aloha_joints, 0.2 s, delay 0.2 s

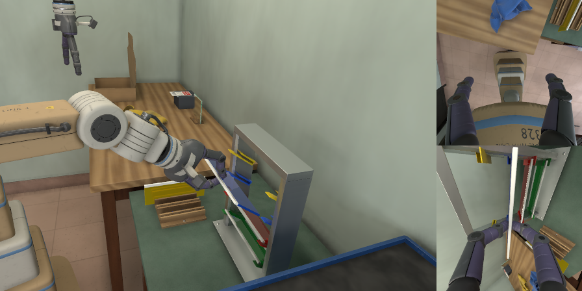R joints 120 91 -117 95 -38 -4 -79, 497 -589 224, 81 -1 -59, -58 16 -80, 0, tips 0 -6 145, 0 8 146. L joints 154 -15 -126 77 -42 69 -77, 347 0 354, 0 0 -100, 0 -100 0, 126, tips 0 75 146, 0 -74 147. Torso joints 490. Base. Camera 142 -1013 574, 56 70 -44, 80 -60 8
[2.684, -0.260, -2.205, 1.349, -0.740, 1.211, -1.339, 1.00, 0.000, 0.075, 0.146, 0.000, -0.074, 0.147, 2.090, 1.596, -2.036, 1.655, -0.656, -0.063, -1.379, 0.00, 0.000, -0.006, 0.145, 0.000, 0.008, 0.146, 0.490, 0.000, 0.000, 0.000]

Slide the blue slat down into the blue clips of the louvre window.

[2.685, -0.260, -2.204, 1.351, -0.741, 1.211, -1.338, 1.00, 0.000, 0.075, 0.146, 0.000, -0.074, 0.147, 2.065, 1.570, -2.054, 1.620, -0.607, -0.050, -1.389, 0.00, 0.000, 0.020, 0.128, 0.000, -0.030, 0.117, 0.490, 0.000, 0.000, 0.000]
